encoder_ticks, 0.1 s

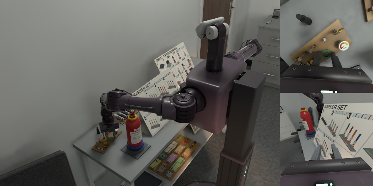R joints 76 98 -122 125 2 27 -130, 382 -205 162, 47 81 -35, 87 -50 0, 34. L joints 90 23 -126 64 -57 15 105, 580 213 22, 0 0 -100, -51 -86 0, 33. Torso joints 723. Base. Camera -340 955 1084, 56 -63 -54, -78 -63 -7
2913,3165,661,3471,2073,2353,568,34,3068,2310,618,2772,1401,2213,3240,33,723,0,0,2048

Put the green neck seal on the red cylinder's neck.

2913,3166,662,3472,2071,2352,568,34,3090,2322,626,2795,1382,2213,3242,27,723,0,0,2048
